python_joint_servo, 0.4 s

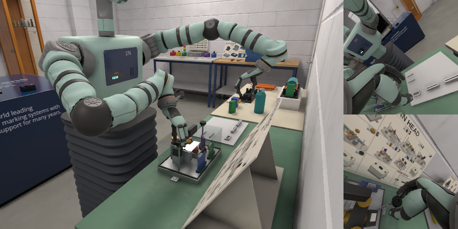R joints 64 38 -67 124 109 -160 -172, 401 -103 134, -1 0 -100, 84 -54 -1, 35, tips 13 15 105, 20 63 105, 6 64 105. L joints 106 43 -138 47 -153 -128 -113, 511 301 213, 0 0 -100, 95 32 0, 35, tips 13 -15 104, 20 -63 106, 6 -63 105. Torso joints 315. Base. Camera 715 -652 469, -49 80 -36, 85 52 -2
right.servo_j([1.115, 0.657, -1.176, 2.164, 1.897, -2.787, -3.002])
right.gripper.move(0.035)
right.move_thumb(0.013, 0.015, 0.105)
right.move_index(0.020, 0.063, 0.105)
right.move_middle(0.006, 0.064, 0.105)
left.servo_j([1.850, 0.742, -2.403, 0.820, -2.677, -2.226, -1.976])
left.gripper.move(0.035)
left.move_thumb(0.013, -0.015, 0.104)
left.move_index(0.020, -0.063, 0.106)
left.move_middle(0.006, -0.063, 0.105)
torso.move(0.315)
base.move(0.000, 0.000, 0.000)

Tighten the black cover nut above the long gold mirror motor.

right.gripper.move(0.026)
right.move_thumb(0.013, 0.022, 0.105)
right.move_index(0.020, 0.059, 0.105)
right.move_middle(0.006, 0.060, 0.105)
left.move_thumb(0.013, -0.016, 0.105)
